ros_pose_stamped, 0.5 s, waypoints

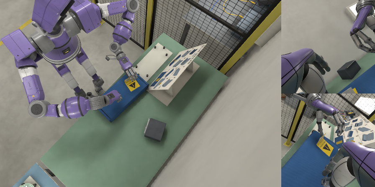R 465 54 131, 0 7 -100, -1 100 7, 3, tips 15 34 124, 21 51 126, 4 53 125, -13 52 122. L 419 223 143, 68 -9 -73, -72 9 -69, 63, tips 15 -6 125, 21 -84 126, 4 -84 125, -12 -85 122. Base. Camera 869 -97 1349, -25 23 -94, 64 77 2
right_pose: {position: {x: 0.4651, y: 0.0541, z: 0.1306}, orientation: {x: -0.004, y: 0.999, z: 0.036, w: 0.000}}
right_gripper: {position: 0.0031}
right_thumb: {thumb_x: 0.0151, thumb_y: 0.0339, thumb_z: 0.1243}
right_index: {index_x: 0.0207, index_y: 0.0510, index_z: 0.1258}
right_middle: {middle_x: 0.0042, middle_y: 0.0530, middle_z: 0.1252}
right_ring: {ring_x: -0.0130, ring_y: 0.0520, ring_z: 0.1219}
left_pose: {position: {x: 0.4191, y: 0.2234, z: 0.1429}, orientation: {x: -0.614, y: 0.698, z: -0.278, w: 0.242}}
left_gripper: {position: 0.0631}
left_thumb: {thumb_x: 0.0153, thumb_y: -0.0061, thumb_z: 0.1248}
left_index: {index_x: 0.0213, index_y: -0.0838, index_z: 0.1258}
left_middle: {middle_x: 0.0040, middle_y: -0.0845, middle_z: 0.1255}
left_ring: {ring_x: -0.0122, ring_y: -0.0848, ring_z: 0.1217}
base: {forward: 0.0000, left: 0.0000, turn_left: 0.000}

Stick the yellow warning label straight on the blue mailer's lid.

right_pose: {position: {x: 0.4652, y: 0.0540, z: 0.1306}, orientation: {x: -0.004, y: 0.999, z: 0.036, w: 0.000}}
right_gripper: {position: 0.0000}
right_thumb: {thumb_x: 0.0151, thumb_y: 0.0431, thumb_z: 0.1244}
right_index: {index_x: 0.0207, index_y: 0.0504, index_z: 0.1259}
right_middle: {middle_x: 0.0042, middle_y: 0.0509, middle_z: 0.1257}
right_ring: {ring_x: -0.0129, ring_y: 0.0515, ring_z: 0.1218}
left_pose: {position: {x: 0.4122, y: 0.2251, z: 0.1373}, orientation: {x: -0.611, y: 0.688, z: -0.293, w: 0.258}}
left_gripper: {position: 0.0638}
left_thumb: {thumb_x: 0.0146, thumb_y: -0.0058, thumb_z: 0.1253}
left_index: {index_x: 0.0213, index_y: -0.0839, index_z: 0.1258}
left_middle: {middle_x: 0.0040, middle_y: -0.0846, middle_z: 0.1255}
left_ring: {ring_x: -0.0126, ring_y: -0.0846, ring_z: 0.1219}
base: {forward: -0.0001, left: 0.0000, turn_left: 0.000}
